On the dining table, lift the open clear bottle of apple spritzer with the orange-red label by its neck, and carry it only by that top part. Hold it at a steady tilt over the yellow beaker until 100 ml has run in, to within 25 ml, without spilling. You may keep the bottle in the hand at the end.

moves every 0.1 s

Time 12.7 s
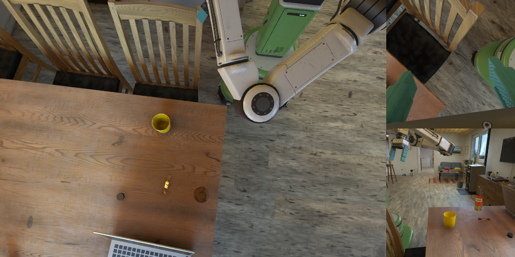C577 R513658387477594525569498572094e537634297

R500500500500500500470
R500500496500499500500
R499501491500497501500
R498504478500493503500
R497507464500489505500
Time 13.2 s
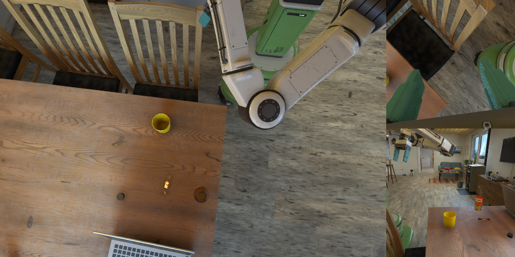C577 R512659382474593524565499576073e541635293

R497508455500487506500
R498509451499486506500
R499509450499486506500
R500509450499486506500
R500510449499486506500
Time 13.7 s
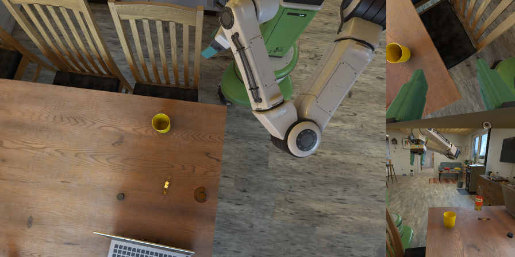C577 R511665354457589513541506591064e564642277

R501510449500486506500
R502509449500487506500
R503510449499487506500
R503510449499487505500
R504510449500487505500
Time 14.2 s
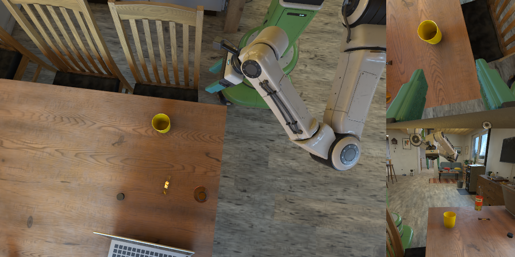C577 R512670326446584501517510598064e593650269

R505510448500487506500
R505510449499487506500
R505510449499487505500e543516508
R505511449500488505500e542505506
R505511448500487506500e540496503
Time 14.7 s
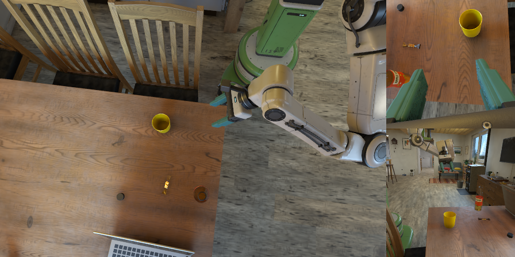C577 R514676300439578488494510599064e619657270

R505511449499487506500e535489501
R505511449499487506500e530492503
R505511449500486506500e525497506
R505512450500486506500e520495504
R504513451499486506500e515499504
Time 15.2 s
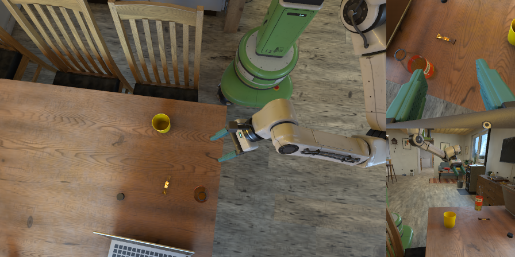C577 R517683270436571470466509594064e635653272

R503513452499485506500e509511508
R501513453500485507500
R499513456500485507500
R497514460499484507500
R495513469499485507500
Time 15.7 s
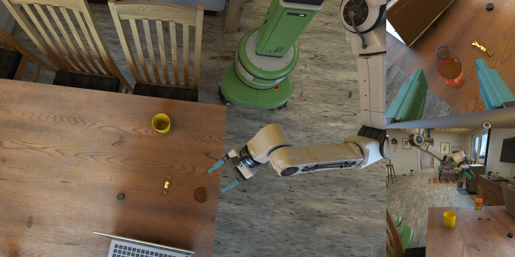C577 R517690246439562452440503580064e636661277

R494511478500487506500
R494507487500491504500
R496503493499495502500
R498501497
R499500500500499500500
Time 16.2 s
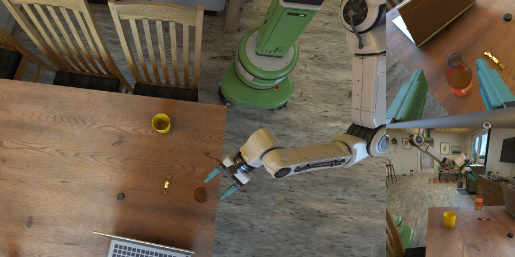C577 R515693240441559445431500573064e632667279

hold
hold
R499501500
R495505497
R490511493
R485519488
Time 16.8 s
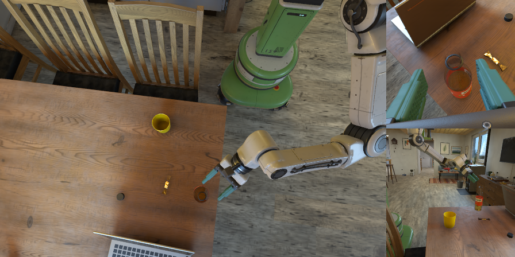C577 R512696239442559444431500572064e629668279

R481524485e481508501
R480525484
R482523485500500500460
R488516489500500500460
R493509494500500500460
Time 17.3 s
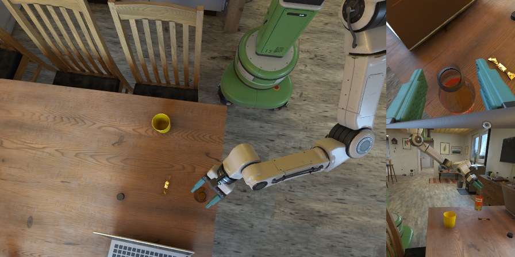C577 R503708231442560445431500572064e619670279

hold
hold
hold
hold
hold
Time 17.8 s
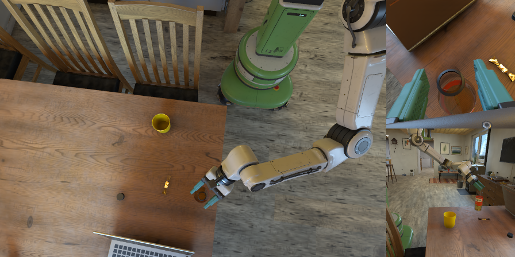C577 R502709231442559445431500572059e619670278

R500500500500500500460
R500500500500500500460
R500499500500500500463
hold
hold
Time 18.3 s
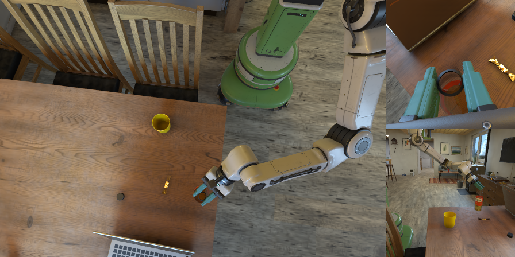C577 R502709231442560445431500572032e619670278

hold
hold
hold
hold
R500495500
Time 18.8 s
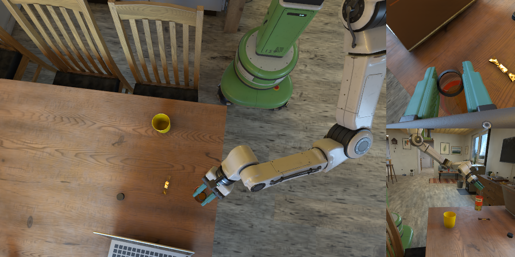C577 R502709231442560445431500572032e619670278

R500489501
R497476505499502500500
R493467510499504500500
R485474523499508498500
R477488535498512496500
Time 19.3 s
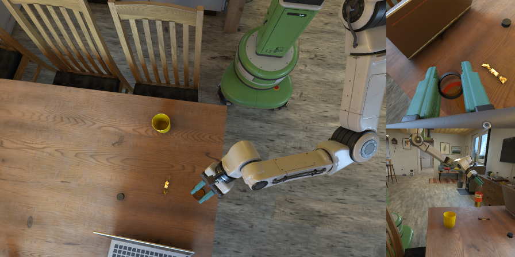C577 R499698236439560448436501577029e618664275

R475497540496514493500
R478499537494514490500e479490493
R481500533493512489500e476488493
R483501530492511489500
R484503529491511488500
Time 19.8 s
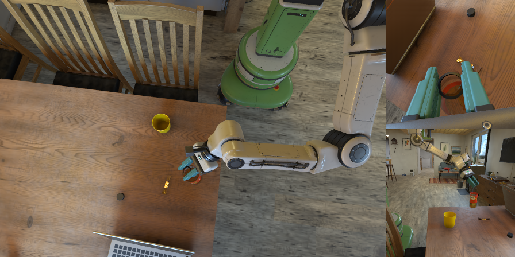C577 R488698255439566455457520588029e606658270

R484504528491511488500
R484505528490510488500
R485506529490510489500
R485508530489510489500
R485510529489510490500e464485503
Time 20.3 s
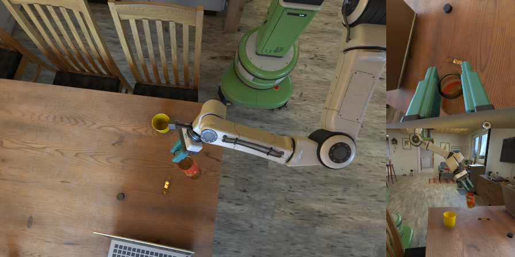C577 R479701270446570454482544588029e589651270

R484511529488510490500e460480504
R484511529488510490500e461484507
R485512530488510490500
R485513530487509491500
R485514530486508491500e459495520
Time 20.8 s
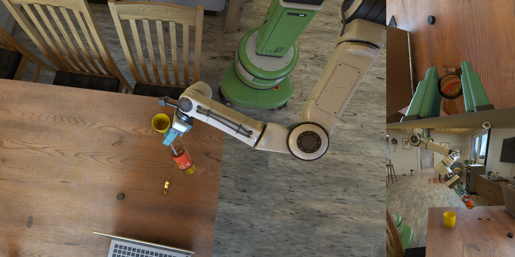C577 R471709286449568448506564577029e569645275

R485516530485507491500e453489524
R486518527485505491500e454493529
R489520523484504492500
R493520515485502492500
R497520508486501493500
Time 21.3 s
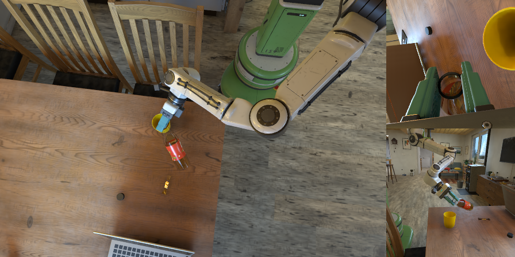C577 R464719299453560435523580556029e548645290

R499516503489500494500
R500511501492500495500
R501506500495500497500
hold
R501500500498500499500
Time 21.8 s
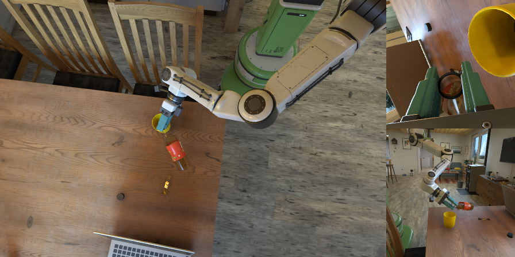C577 R464725300457555428529584546029e543648296

R500499500
R500499501498500499500
hold
R500499500497500499500
R500500498494500497500
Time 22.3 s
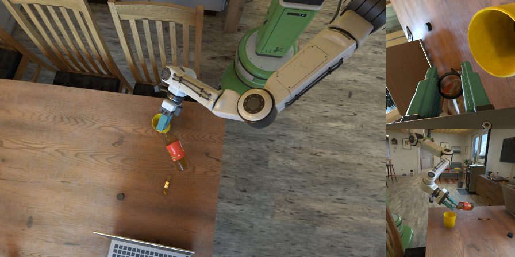C577 R464725300457554427529584545029e542648297

R499501497491500495500
R499501496488500494500
R499501496487500493500
R499501497488500494500
R500501498489500495500
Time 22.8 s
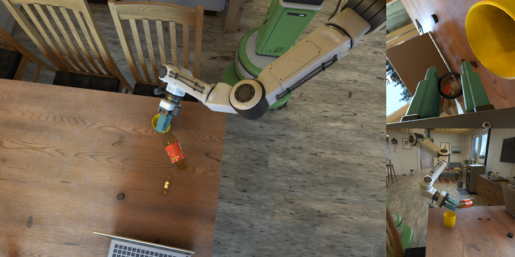C577 R463726298462543418538588529029e537650305

R500501500492500496500
R500500501494500497500
hold
R501499500498500499500
hold
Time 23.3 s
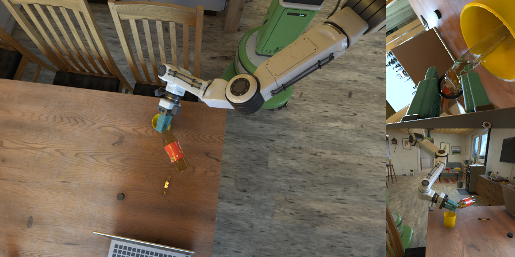C577 R463727298464538415541588522029e535651309

hold
R500499500
hold
hold
hold
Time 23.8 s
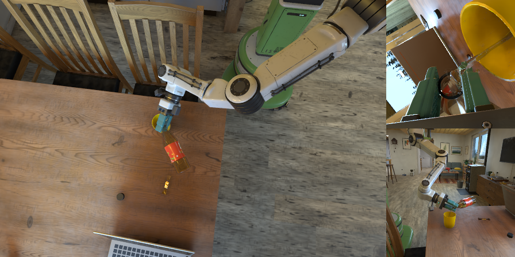C577 R463727298464538415541588522029e535651309

hold
hold
hold
hold
hold
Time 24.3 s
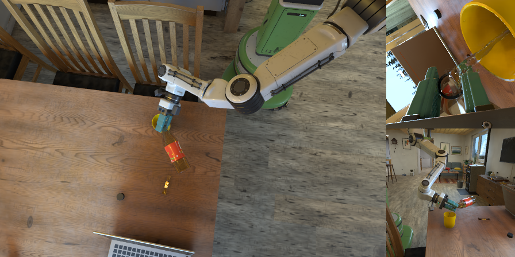C577 R463727298464538415541588522029e535651309

hold
hold
hold
hold
hold
